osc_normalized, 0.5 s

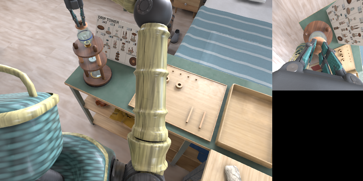R 817 115 471, -1 0 -100, 37 -93 0, 20. Camera 0 -215 1065, 54 3 -84, 3 -100 -2

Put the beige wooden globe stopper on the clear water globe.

[0.001, -0.011, -0.024, 0.000, 0.000, -0.001, 0.99]
